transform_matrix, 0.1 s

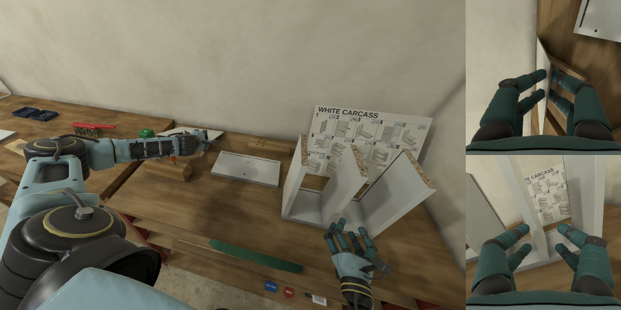R 492 -99 114, 97 25 -2, 24 -92 -30, 40, tips 18 -28 131, 19 28 131, -19 28 131, -19 -28 131. L 577 523 119, 75 39 -54, -47 -25 -84, 0, tips 19 13 129, 19 -2 128, -19 -3 129, -19 11 130. Base. Head 34 43. Camera 122 48 614, 61 41 -68, 56 -83 0
right matrix: 0.098 0.236 0.967 0.492 -0.286 -0.924 0.255 -0.099 0.953 -0.301 -0.023 0.114; gripper: 0.040; thumb: 0.018 -0.028 0.131; index: 0.019 0.028 0.131; middle: -0.019 0.028 0.131; ring: -0.019 -0.028 0.131
left matrix: 0.465 -0.474 0.748 0.577 -0.885 -0.251 0.391 0.523 0.002 -0.844 -0.537 0.119; gripper: 0.000; thumb: 0.019 0.013 0.129; index: 0.019 -0.002 0.128; middle: -0.019 -0.003 0.129; ring: -0.019 0.011 0.130
base: 0.000 0.000 0.000
head: 0.593 0.745

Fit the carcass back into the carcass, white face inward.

right matrix: 0.098 0.236 0.967 0.492 -0.286 -0.924 0.255 -0.099 0.953 -0.302 -0.023 0.114; thumb: 0.018 -0.028 0.130; index: 0.019 0.029 0.131
left matrix: 0.466 -0.473 0.748 0.583 -0.885 -0.252 0.392 0.525 0.003 -0.844 -0.536 0.132; thumb: 0.019 0.008 0.127; index: 0.019 0.005 0.125; middle: -0.019 0.006 0.124; ring: -0.019 0.001 0.126
